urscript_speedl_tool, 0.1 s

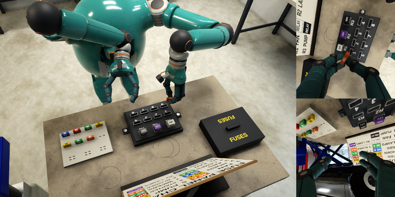R -91 635 490, 1 47 -88, 100 -7 -3, 69, tips 0 -44 146, 12 42 146, -12 42 147. L 101 656 512, -4 98 -21, -53 16 84, 0, tips 0 6 143, 12 -10 147, -12 -8 145. Base. Camera 814, 1 79 61, 100 -1 0

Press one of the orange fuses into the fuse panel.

speedl(in_tool([-0.008, -0.040, 0.015, 0.28, 0.40, 0.46]), a=5) # right
rq_move(156) # right
set_thumb([0.000, 0.036, 0.000]) # right
set_index([0.000, -0.042, 0.000]) # right
set_middle([0.000, -0.037, 0.000]) # right
speedl(in_tool([-0.015, 0.028, 0.068, 0.07, -0.15, -0.36]), a=5) # left
rq_move(255) # left
set_thumb([0.000, 0.000, 0.000]) # left
set_index([0.000, 0.000, 0.000]) # left
set_middle([0.000, 0.000, 0.000]) # left
set_base([0.000, 0.000, 0.00])
